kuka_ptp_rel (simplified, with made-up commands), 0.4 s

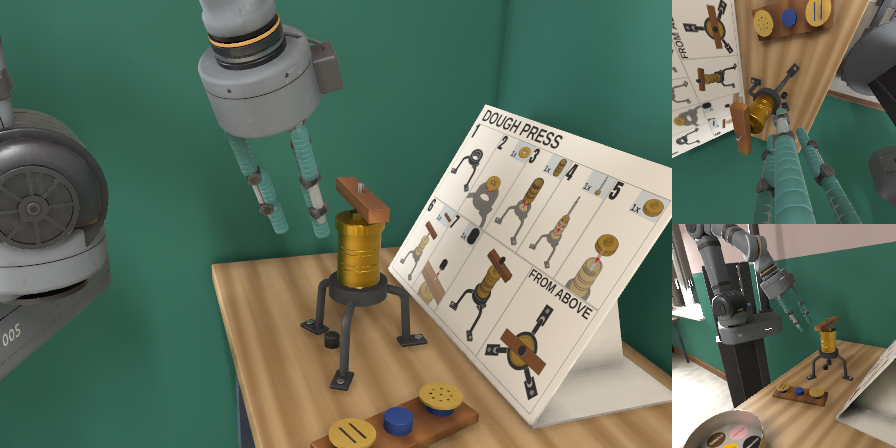R joints 17 -56 -17 142 14 41 22, 377 178 204, 14 42 -90, -16 -88 -44, 40. Torso joints 711. Base. Camera 525 -483 438, -16 93 -34, 98 17 1

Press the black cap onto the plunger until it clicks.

PTP_REL {A1 22.85, A2 -24.42, A3 8.35, A4 4.86, A5 35.37, A6 -16.66, A7 -23.80}
GRIP(36.7)
